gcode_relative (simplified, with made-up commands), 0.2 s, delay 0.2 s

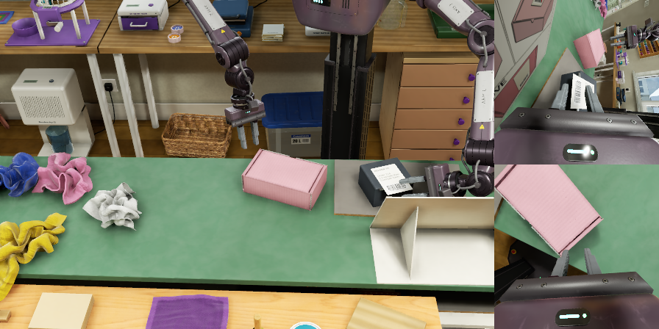R 472 -125 116, 18 19 -96, 81 -59 3, 30. L 482 352 105, -5 -88 -48, -47 -40 79, 32. Base. Camera 1692 515 1203, -67 -36 -65, -43 90 -5

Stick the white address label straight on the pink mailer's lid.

T2 G91 G1 X-1.3 Y-1.9 Z-1.6
